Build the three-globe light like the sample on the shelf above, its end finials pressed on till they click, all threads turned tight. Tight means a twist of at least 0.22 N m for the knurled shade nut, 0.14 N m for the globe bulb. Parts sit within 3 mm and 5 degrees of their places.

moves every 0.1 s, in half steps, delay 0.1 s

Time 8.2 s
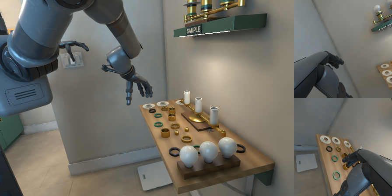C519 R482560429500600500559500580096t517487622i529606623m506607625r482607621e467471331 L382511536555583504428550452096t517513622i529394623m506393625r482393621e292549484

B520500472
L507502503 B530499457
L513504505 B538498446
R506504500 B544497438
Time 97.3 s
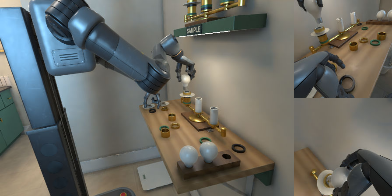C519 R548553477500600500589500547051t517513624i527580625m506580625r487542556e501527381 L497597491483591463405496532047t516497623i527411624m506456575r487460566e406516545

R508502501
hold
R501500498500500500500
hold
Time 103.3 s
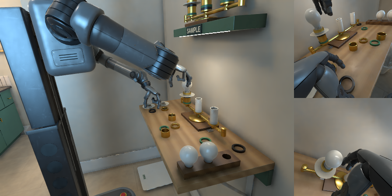C519 R534559471501600501599499485069t517504623i527590624m506590624r487540566e506519385 L497597490483592463406496533047t516497623i527411624m506456575r487460566e407515546

R466502577i500499500e486496574
R509500577i500502500e491484574
R547500563e495476559 L501500498
R569500533e504474532 L503500497
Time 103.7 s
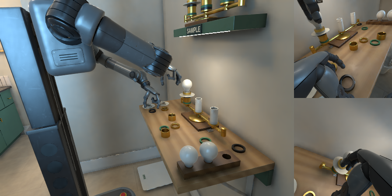C519 R530560488501600500599499486068t517504623i527588624m506590624r487540566e504516402 L497597491483591463405496532047t516497623i527411624m506456575r487460566e407515546

R574500505 L502500496
R566500478
R556500450 L501500498
R533502425m500505500 L502500496
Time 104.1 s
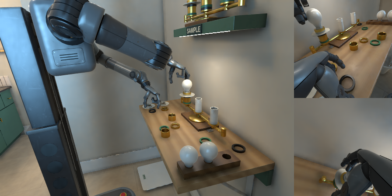C519 R544559490500600501599500488067t517504623i527589624m506588624r487540566e507513400 L497598491483591463405496532047t516497623i527411624m506456575r487460566e407516546

R507502410
R481502416m500494500
R463504437m500495500e501514440
R444504472i499493501e496512468 L496500505
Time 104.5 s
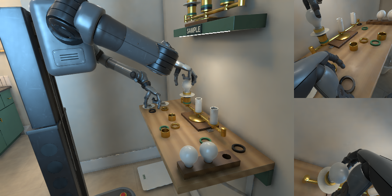C519 R546560474501600501599499487072t517504624i528595624m506592624r487540566e508516387 L498597490483592463405496532047t516497623i527411624m506456575r487460566e407516546

R441502497i499493501e492514492
R479502489i499491501e498506484 L498500506
R526502478i499489501
R564502498i499495500
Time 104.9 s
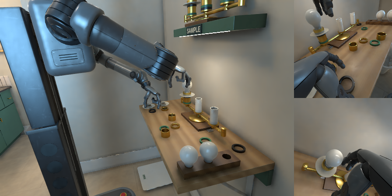C519 R539560469501600500599499485068t517504623i527588625m506589624r487540566e508517381 L497597490483592463405496532047t516497623i527411624m506456575r487460566e407515546

R574504531i500501500
R548506550i500503500
R517510553i500503500 L501500498
R501506535i500502500
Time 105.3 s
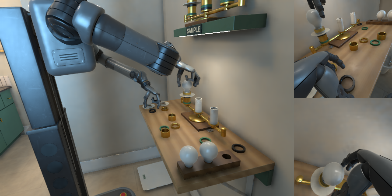C519 R550561474500600500599500486068t517504623i527587625m506589624r487540566e509515388 L497597491483592463405496532047t516497623i527411624m506456575r487460566e407515546

hold
R499500497
L501500498
hold
